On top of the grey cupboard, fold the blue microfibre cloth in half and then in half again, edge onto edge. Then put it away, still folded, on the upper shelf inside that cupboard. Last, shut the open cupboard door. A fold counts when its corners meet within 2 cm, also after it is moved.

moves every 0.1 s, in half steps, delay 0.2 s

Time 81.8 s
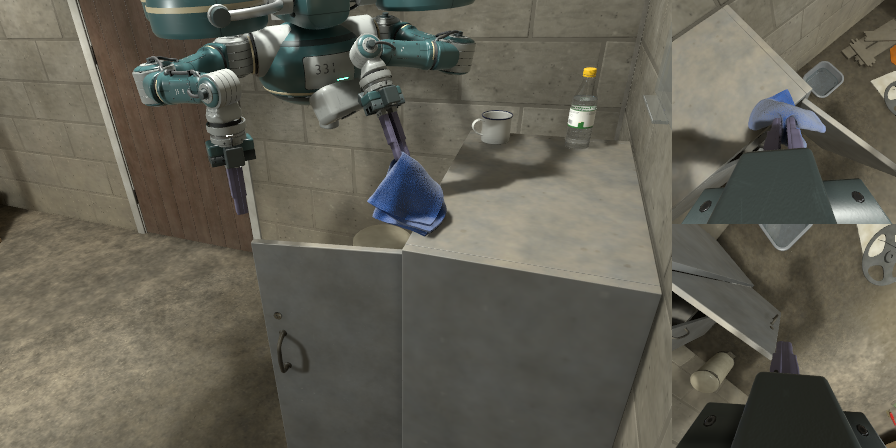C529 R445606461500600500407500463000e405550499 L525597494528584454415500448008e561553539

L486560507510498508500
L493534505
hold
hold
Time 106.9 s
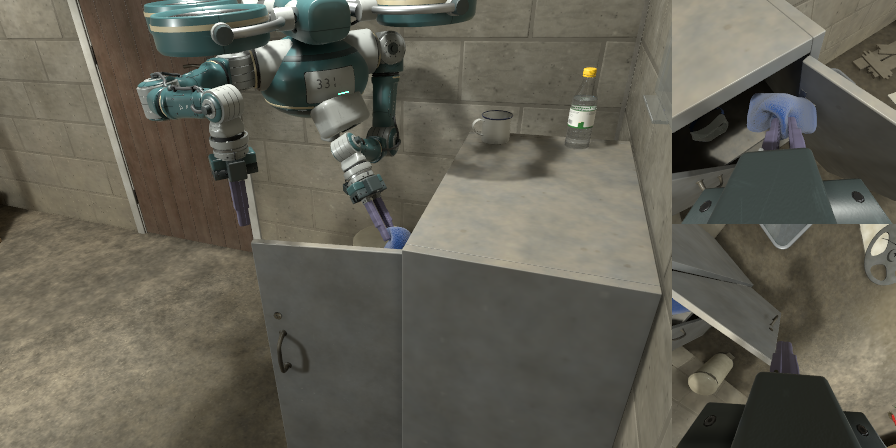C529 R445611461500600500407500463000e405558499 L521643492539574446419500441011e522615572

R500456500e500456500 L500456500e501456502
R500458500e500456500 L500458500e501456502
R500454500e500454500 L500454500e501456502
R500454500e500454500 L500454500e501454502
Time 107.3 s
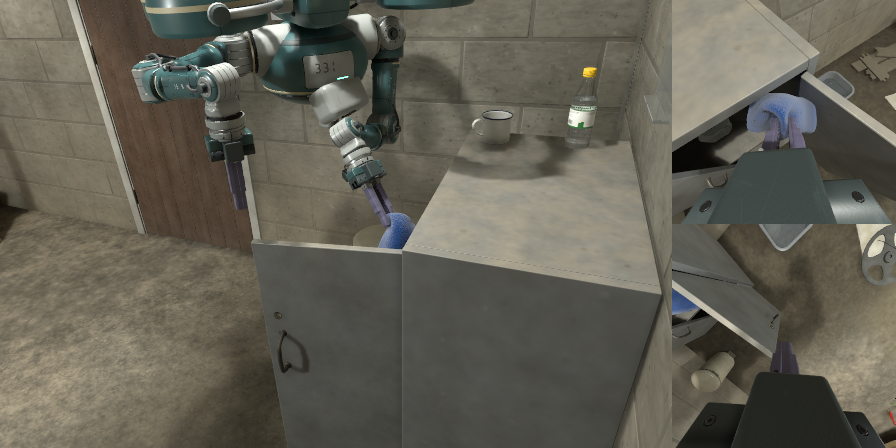C529 R445602461500600500407500463000e405549499 L521635492539574446419500441011e522606572

R500452500e500454500 L500452500e501454502
R500456500e500454500 L500456500e501454502
R500454500e500454500 L500454500e501454502
R500454500e500454500 L500454500e501454502
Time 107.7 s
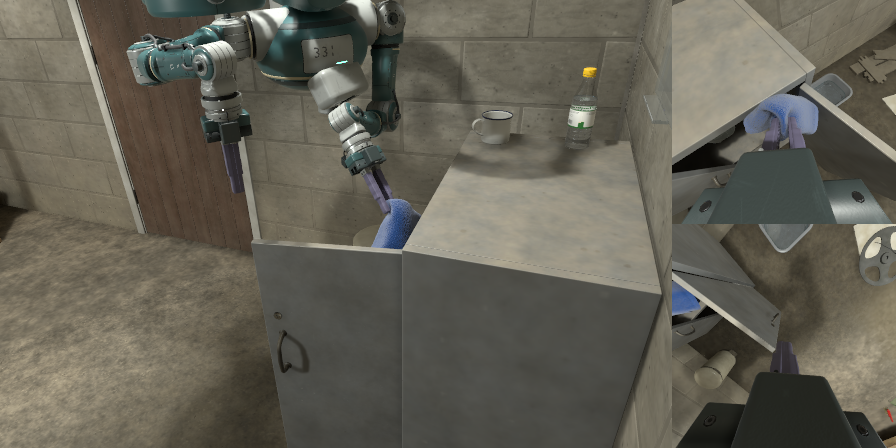C529 R445594461500600500407500463000e405540499 L521626492539574446419500441011e522597572

R500454500e500454500 L500452500e501454502
R500456500e500454500 L499456498e501454502
R500454500e502454499 L499454498e501454502
R500454500e502452499 L499454498e503454501
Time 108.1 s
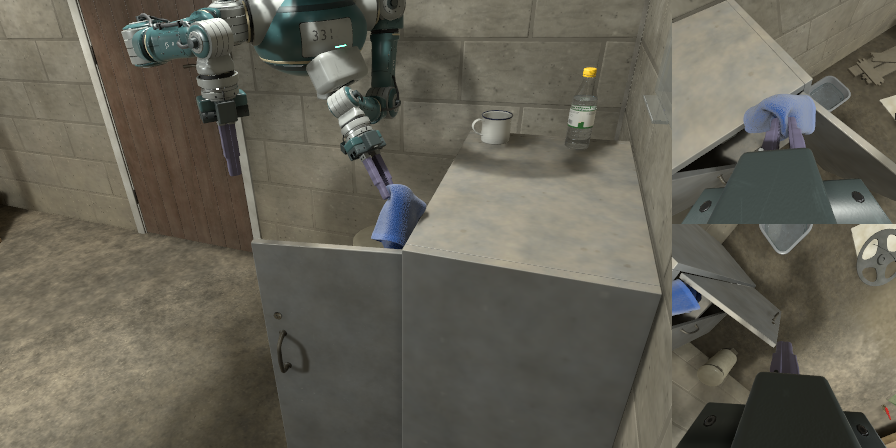C529 R445585461500600500407500463000e405531499 L521617492539574446419500441011e522588572

R500454500e500454500 L500452500e503454501
R500454500e500454500 L500454500e501454502
R499454498e500454500 L500454500e501454502
R500454500e502454499 L500454500e501454502
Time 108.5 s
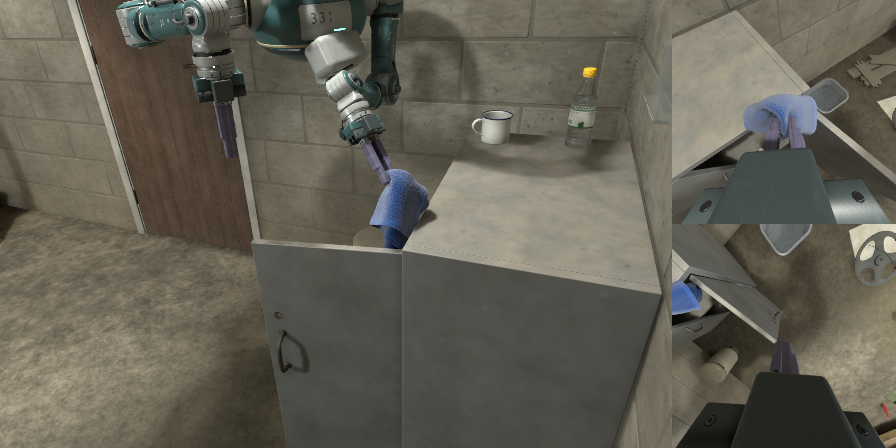C529 R445576461500600500407500463000e405522499 L521608492539574446419500441011e522579572

R500456500e500454500 L500456500e501454502
R500460500e500456500 L500460500e502454503
R500468500e500460500 L500468500e502458503
R500476500e500470500 L500476500e502468503
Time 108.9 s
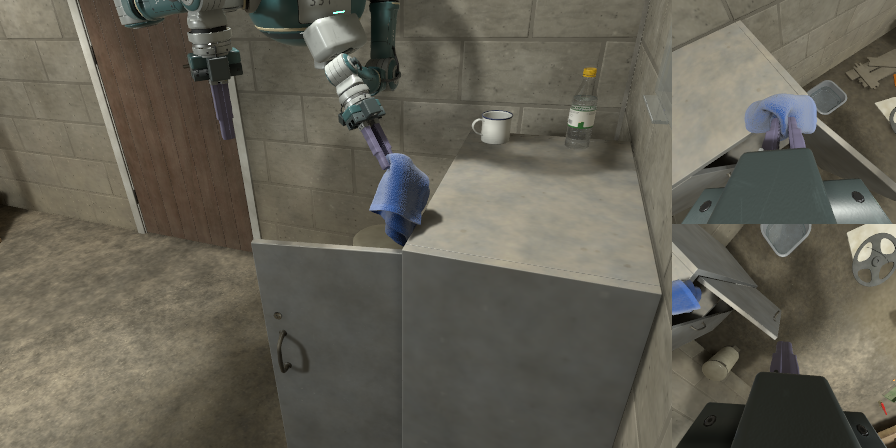C529 R445567461500600500407500463000e405513499 L521599492539574446419500441011e522570572

R500484500e500482500 L500484500e501482502
R500490500e500492500 L500490500e501492502
hold
hold
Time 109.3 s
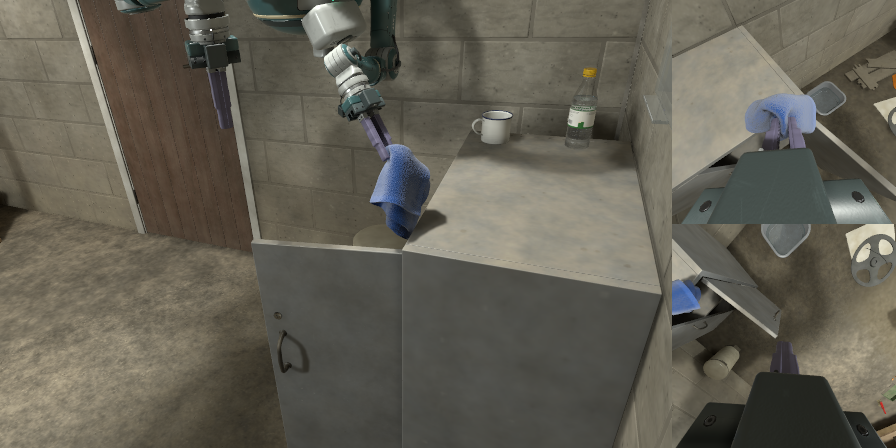C529 R445563461500600500407500463000e405507499 L521595492539574446419500441011e523563573

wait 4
R500500500
hold
L502490496497504499500
L505476489497508499500
L514452478496512498500
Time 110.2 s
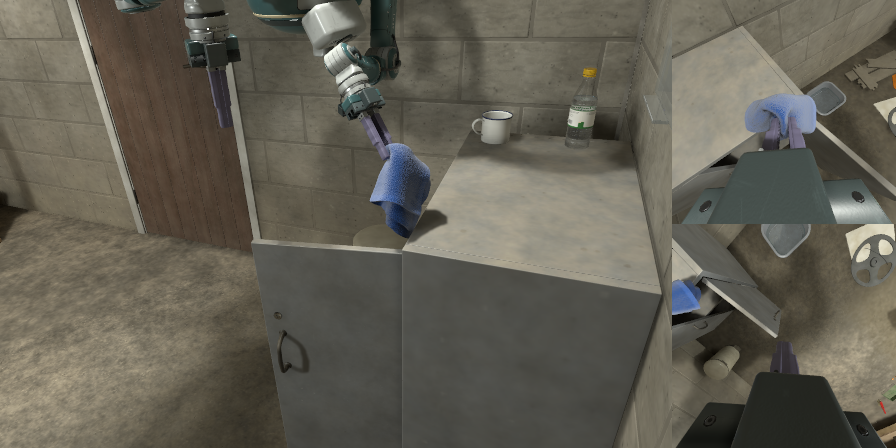C529 R445563461500600500407500463000e405507499 L521595492539574446419500441011e523563573

L523426467495518496500
L541420454491518494500
L561434448487514492500
L581454441483510490500
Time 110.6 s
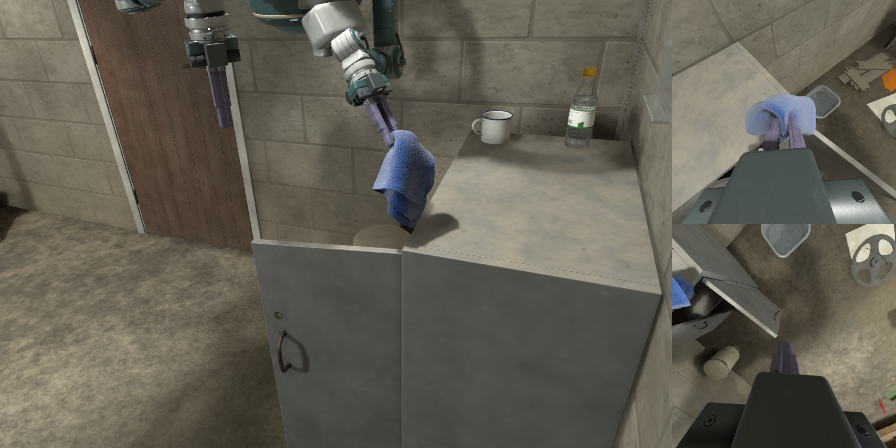C529 R445563461500600500407500463000e405507499 L524584488535572440414499449011e525562570

L596466441480506489500
L600476441478504489500e564486494
L603482441478502489500
L603490438479502490500
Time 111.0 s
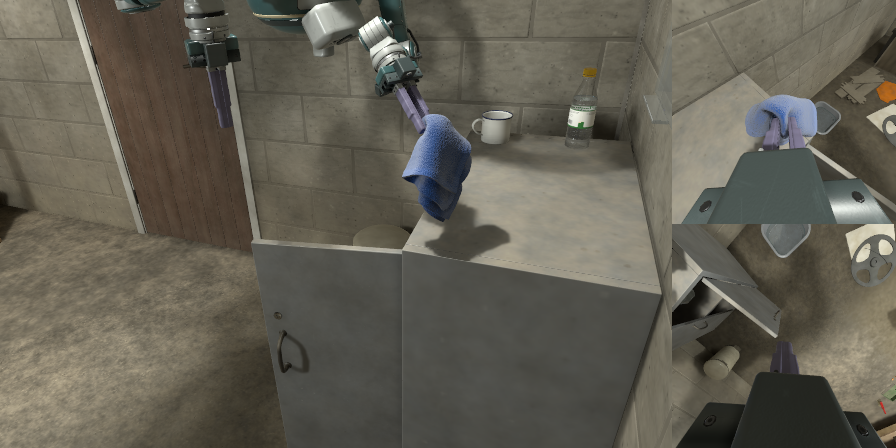C529 R445563461500600500407500463000e405507499 L540576477536563431412500453011e534560566

L602498439482502491500
L603504438482500491500
L602506439482500491500
L600508441483500493500
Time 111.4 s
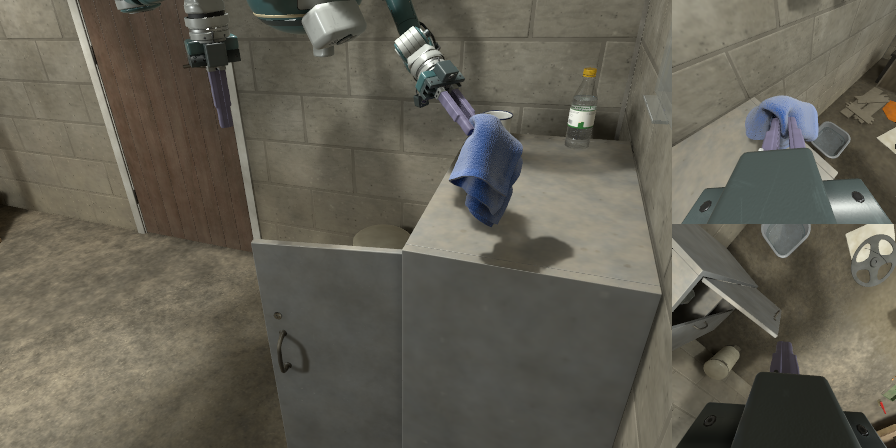C529 R445563461500600500407500463000e405507499 L560574465540551424411500454011e545557564

L595512447485500493500
L576524462489500495500
L544540482
L512554504500502500500
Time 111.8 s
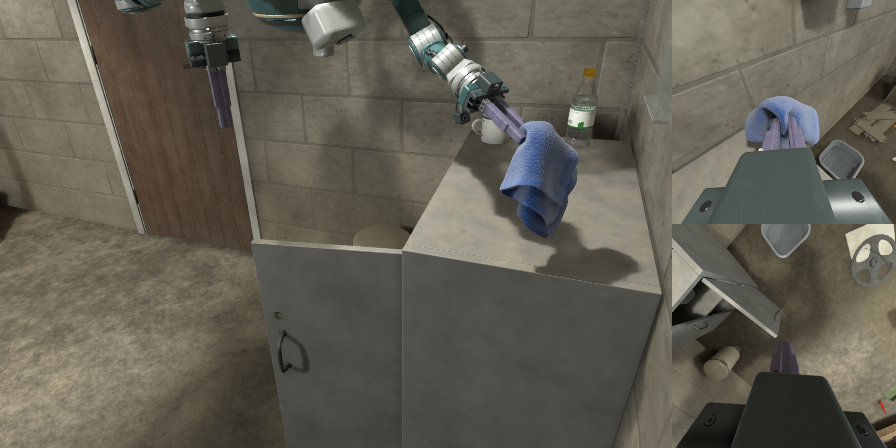C529 R445563461500600500407500463000e405507499 L579576454543540419412500453011e550552559

L495566518504502502500
L485568527508502504500
L481566532511502505500
L477560540513502505500
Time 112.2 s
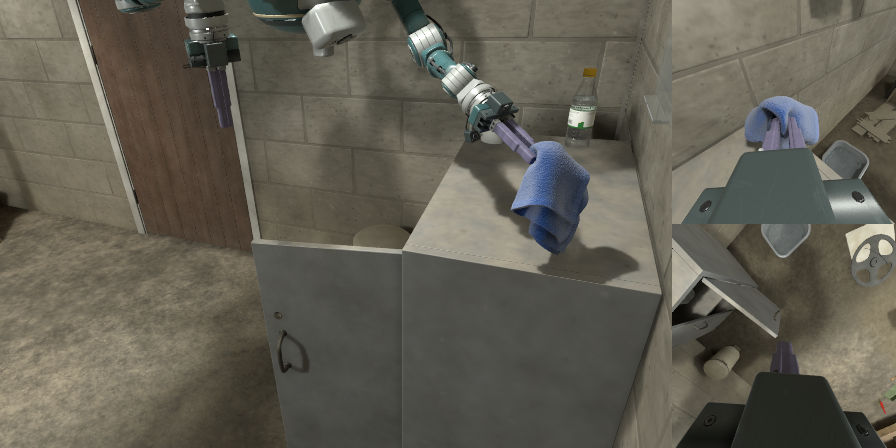C529 R445563461500600500407500463000e405507499 L582586455542541419411500454011e549551557

L474554547515504507500
L473552553516504509500e511516541
L472552554516502509500e510514539
L473550553515502507500
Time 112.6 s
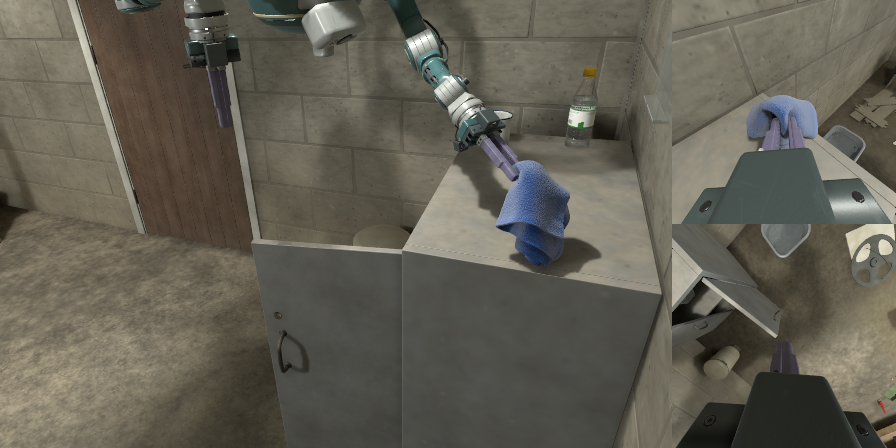C529 R445563461500600500407500463000e405507499 L578597463539549422411500455011e548555562

L472550554515502507500
L472548554516502509500
L470546552516502509500
L473542553517502507500
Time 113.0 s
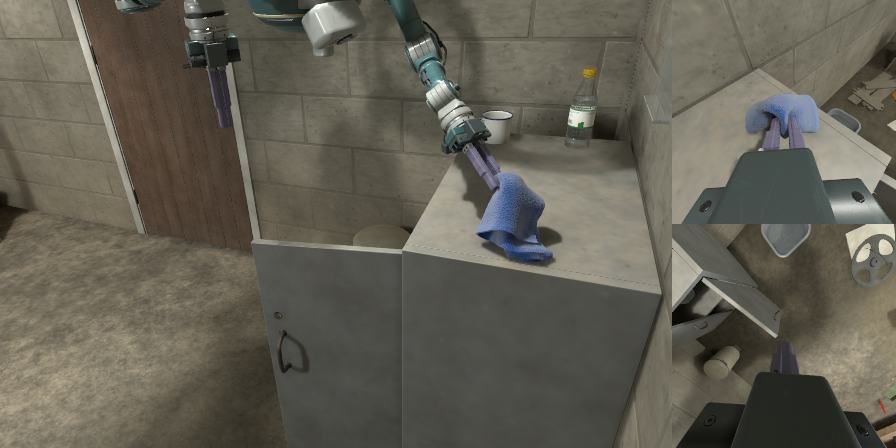C529 R445563461500600500407500463000e405507499 L572607473536559428410500455011e549558570

L474540554517502507500
L473536553516502509500
L473534553516502509500
L474532554517502507500
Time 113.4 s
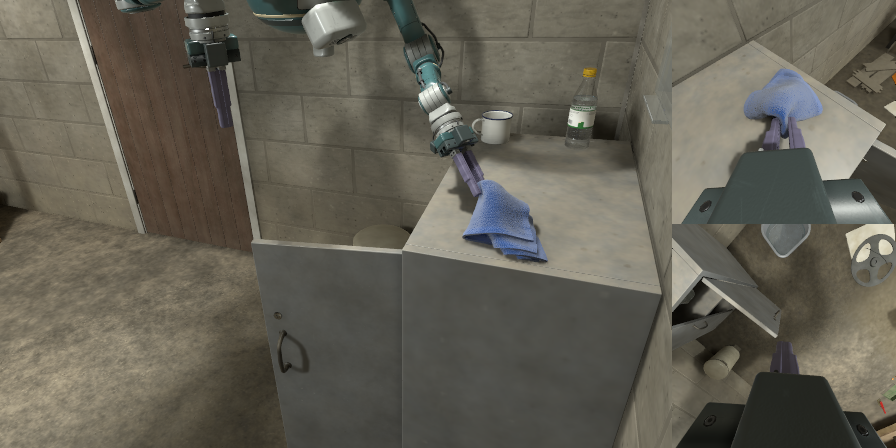C529 R445563461500600500407500463000e405507499 L567615483532568434410500456011e548559576

L473532553517500507500
L474534554517500507500
L473534553516500509500
L479528546515502507500
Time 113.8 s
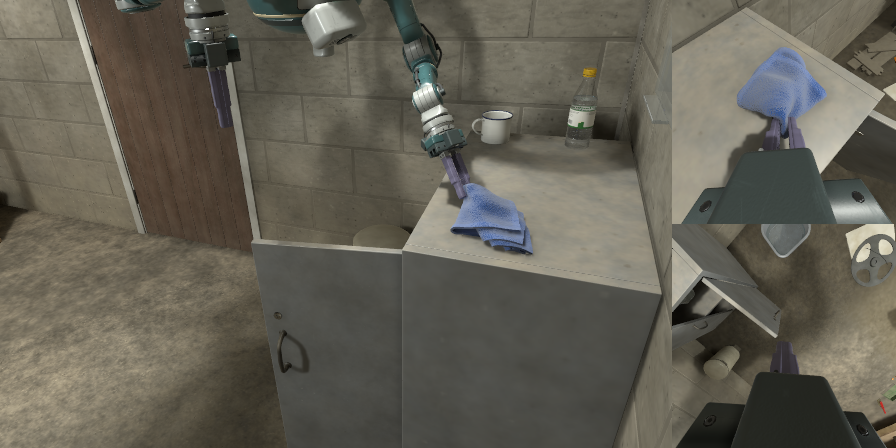C529 R445563461500600500407500463000e405507499 L562622494528577442410500456011e548560581

L482522534511502505500
L489514520507500503534
hold
hold
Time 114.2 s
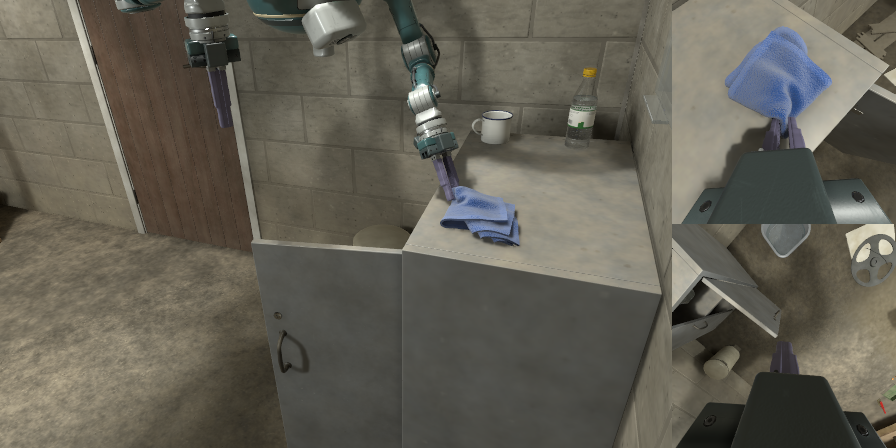C529 R445563461500600500407500463000e405507499 L558627502525582449410500456011e548561586

hold
L500500500
hold
hold
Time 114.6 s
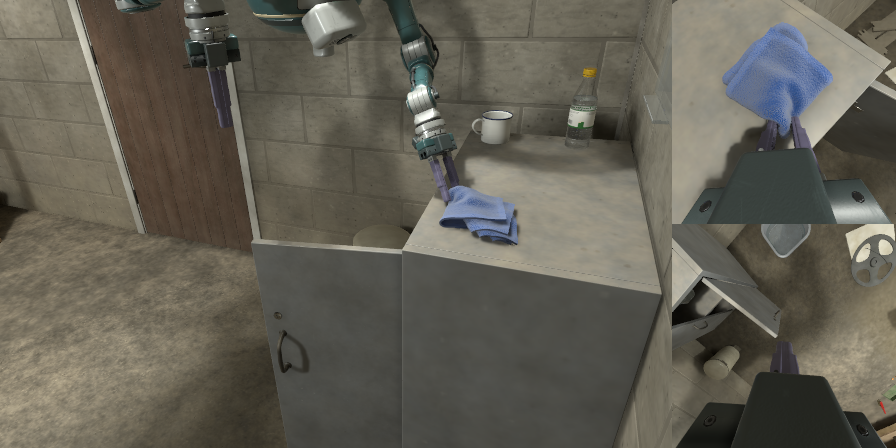C529 R445563461500600500407500463000e405507499 L557627503525583449410500456026e547561586

hold
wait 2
L498492504
L497478509e514496513
L490458521500500500505
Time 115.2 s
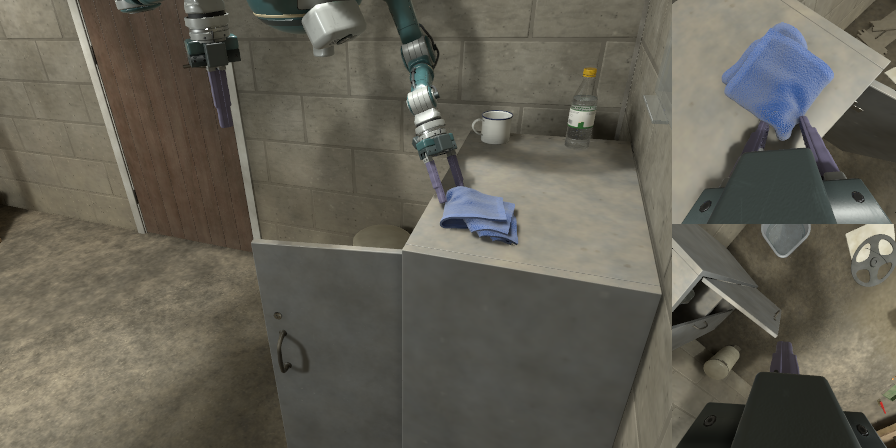C529 R445563461500600500407500463000e405507499 L557627503524583449410500456045e548561586

L483438536
L473428553497500499500
L471432567496500498500
L471446567496500498500
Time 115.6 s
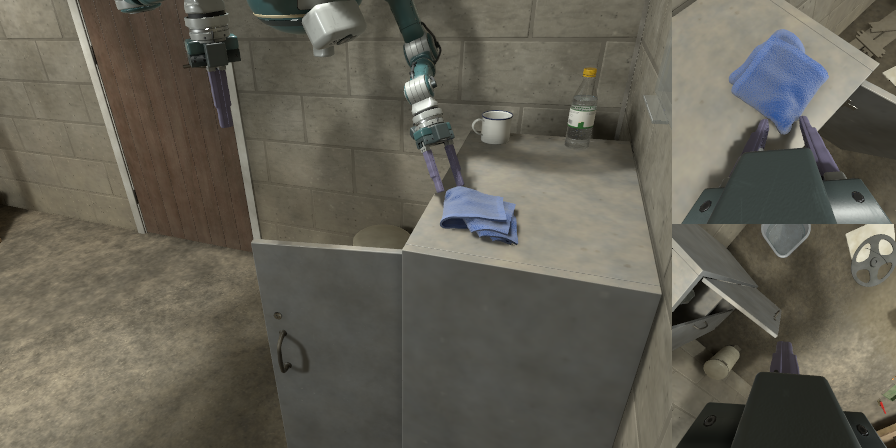C529 R445563461500600500407500463000e405507499 L555620506524583449410500456045e550560591

L476462553
L486478532
L495492513499500498500
L499498503
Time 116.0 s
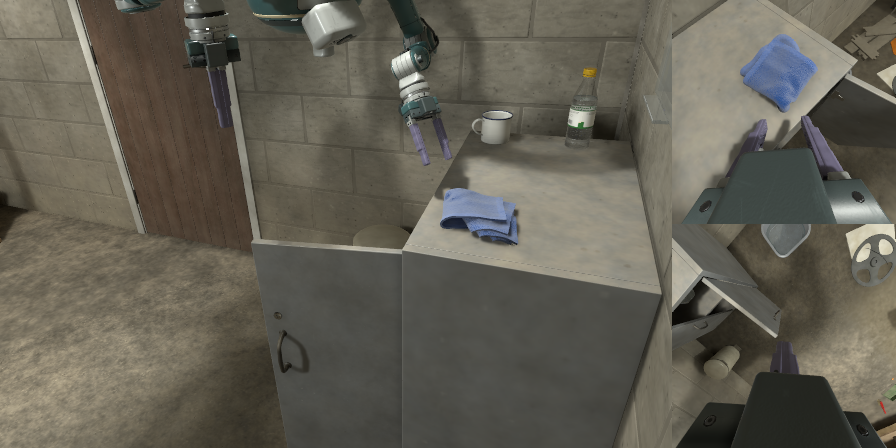C529 R445563461500600500407500463000e405507499 L550609518525581447410500456050e551558603

hold
hold
L499500498
L497498495498500501500
L494494485497502502500e511498488
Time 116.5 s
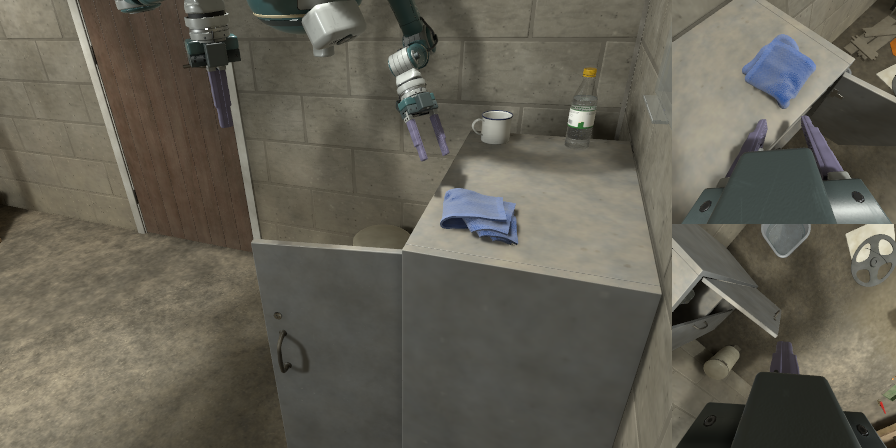C529 R445563461500600500407500463000e405507499 L549607520526581447410500456050e551557605

L490492475495504503500e517498476
L488488465495506503500e523498467
L485484457495506506500e523496460
L485478450495508506500e527492452
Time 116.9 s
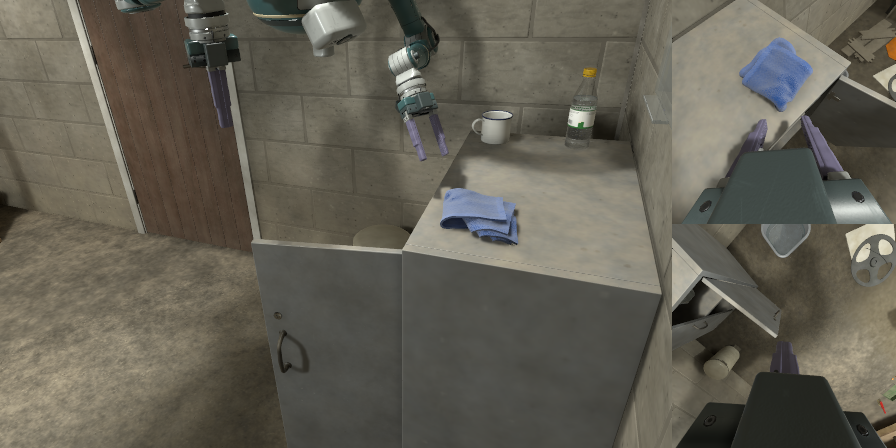C529 R445563461500600500407500463000e405507499 L548607517524580445410498457050e553557602

L486474444493508505500e531488447
L489472442495508503500e535482442
L495470443495508503500e538476439
L501468446496508501500e540468438
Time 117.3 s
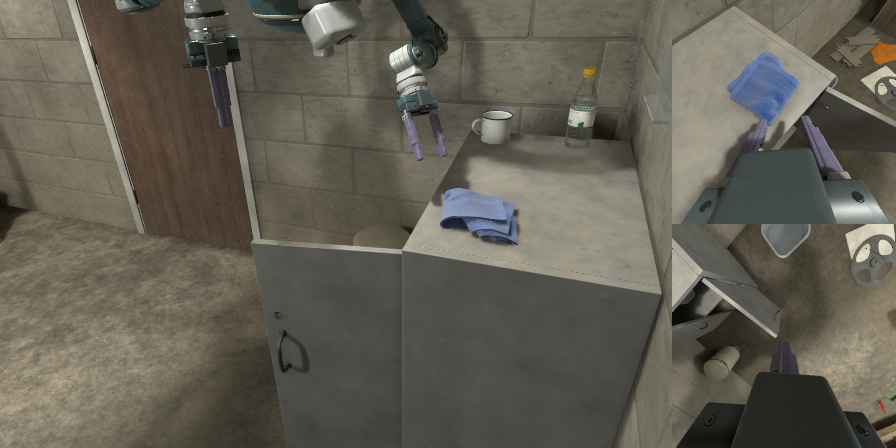C529 R445563461500600500407500463000e405507499 L545603508519579441408494462050e557556594

L510466447e540462438
L519462450499502498500e539454441
L529462453499500496500e537450445
L538460459499498496500e535446452
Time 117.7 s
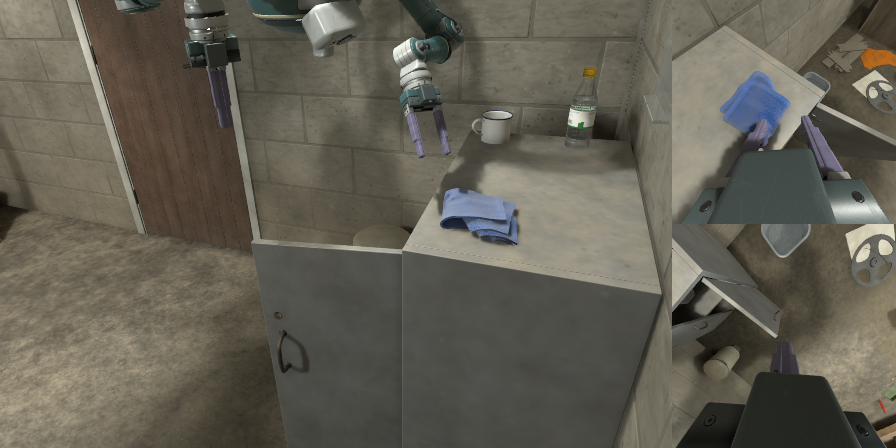C529 R445563461500600500407500463000e405507499 L545597497516577438406492466050e565551582

L545460464501494494500e532444458
L549458469501492494500e528444463
L552458474500490493500e527444469
L551460479498488494500e523448477
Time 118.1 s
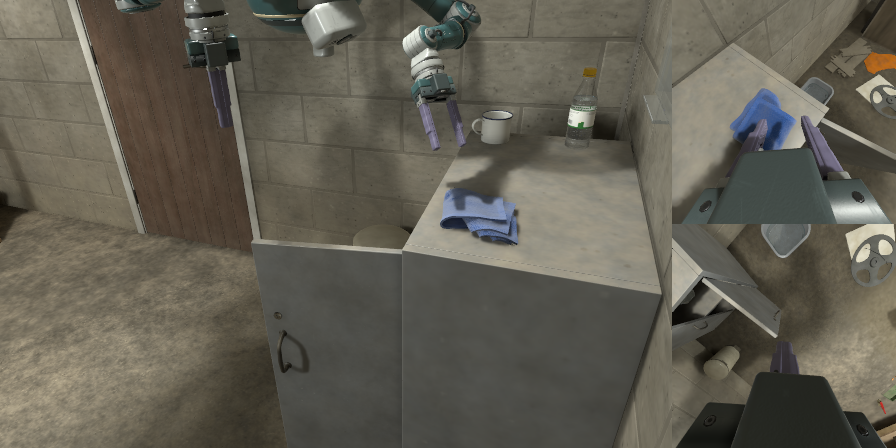C529 R445563461500600500407500463000e405507499 L552589489519576438407495465050e572541572

L550464485499488496500e519452482
L544466486499488496500e515458487
L539472490499490496500e510466490
L530476494499492498500e508474494
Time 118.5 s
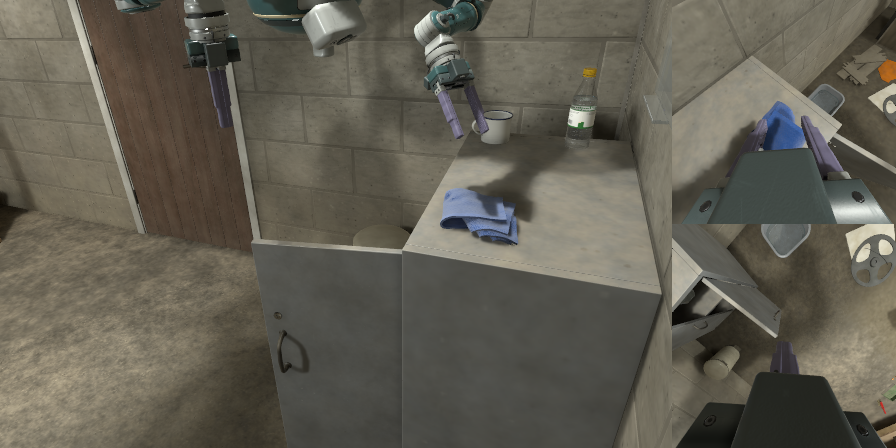C529 R445563461500600500407500463000e405507499 L562581484527575440409498458050e576530567

L519486496499494498500e505484497
L510492498
hold
hold
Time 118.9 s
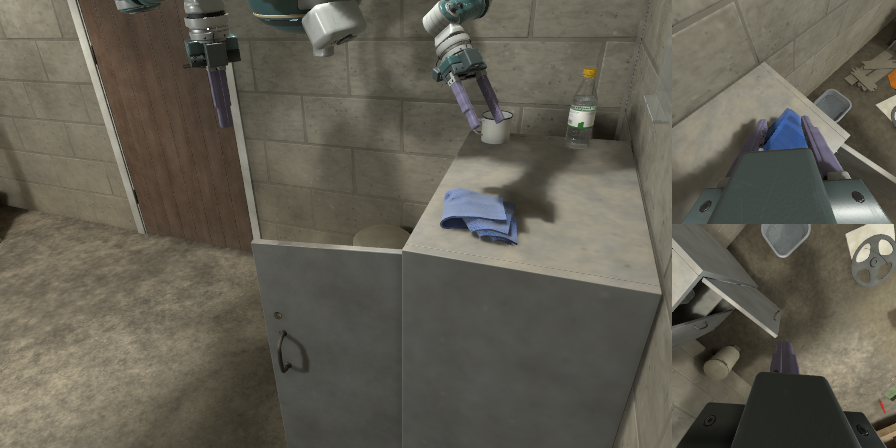C529 R445563461500600500407500463000e405507499 L568577483531574441412500453050e578525566

hold
R500504500 L500504500
R500512500e500512500 L500512500e500512500
R500526500e500526500 L500526500e500528500
R500540500e500540500 L498542501e500542500
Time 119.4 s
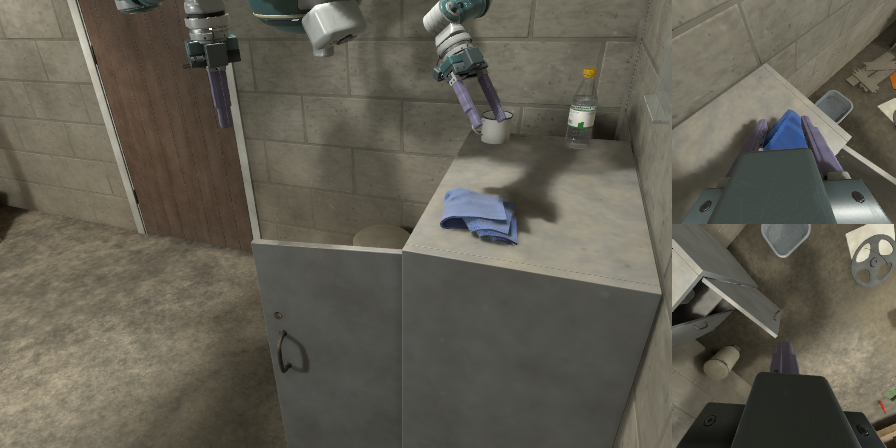C529 R445563461500600500407500463000e405507499 L569577483532574441412500452050e578525565

R500552500e500548500 L498554501e498550501
R500554500e500548500 L500554500e498548501
R500550500e500544500 L500548500e500544500
R500548500e500546500 L500548500e500546500
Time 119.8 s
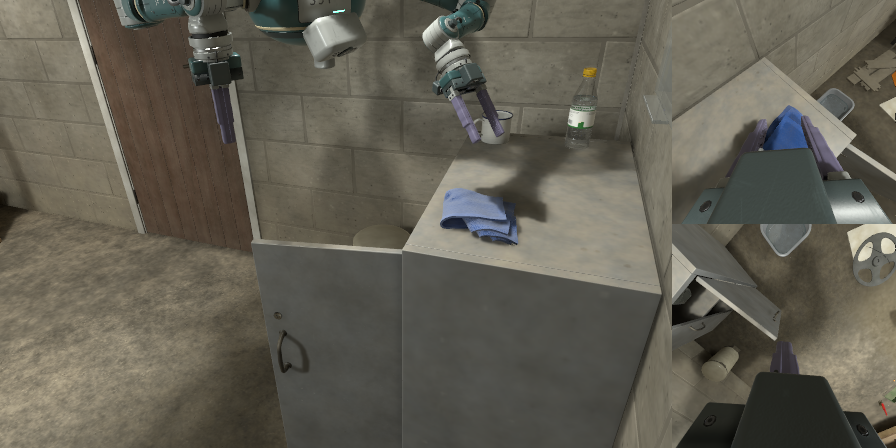C529 R445571461500600500407500463000e405514499 L569585483532574441412500452050e578532565

R500544500e500546500 L500544500e500546500
R500544500e500546500 L500544500e500544500
R500544500e500544500 L500542500e500544500
R500544500e500544500 L500544500e500544500
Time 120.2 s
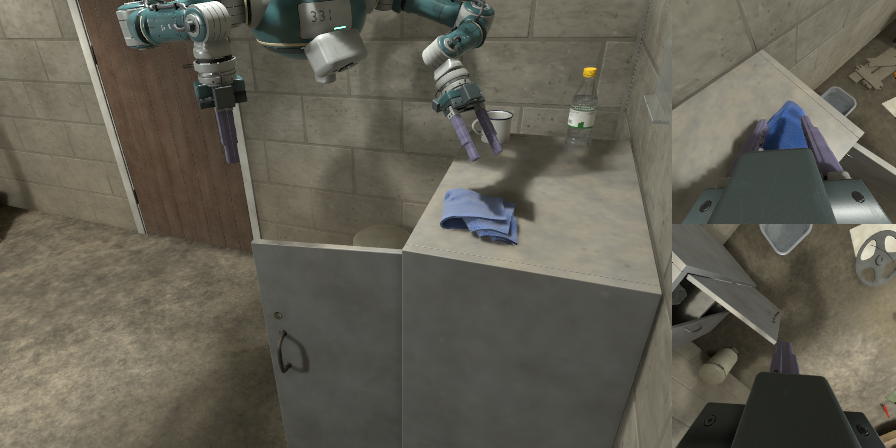C529 R445581461500600500407500463000e405523499 L569594483532574441412500452050e578541565

R500542500e500544500 L500542500e500544500
R500540500e500542500 L500542500e500542500
R500540500e500542500 L500540500e500542500
R500542500e500542500 L500542500e500542500
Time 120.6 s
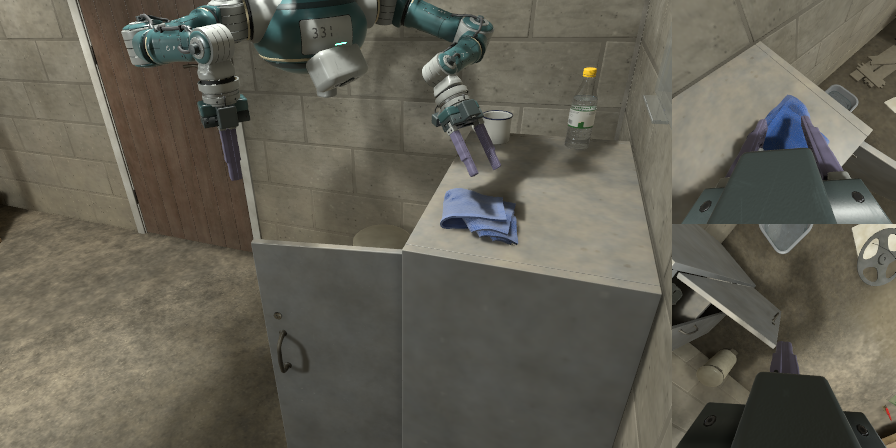C529 R445589461500600500407500463000e405531499 L569603483532574441412500452050e578549565

R500538500e500540500 L500538500e503540501
R500528500e500534500 L500528500e503534501
hold
hold
